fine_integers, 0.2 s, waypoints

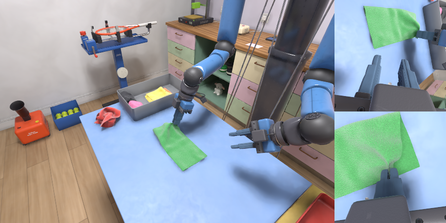R 475 -112 53, 33 -7 -94, -19 -98 0, 2. L 437 170 148, 32 -72 -61, -40 -69 60, 30. Base. Camera 850 402 607, -42 -66 -62, -83 56 -3
47461,-11240,5255,30466,-2974,5284,216,43716,17024,14752,22798,-3201,5978,3021,0,0,0

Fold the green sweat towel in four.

48291,-12442,5927,30689,-1783,5321,375,43718,17010,14744,22801,-3201,5976,3020,-1,-6,1
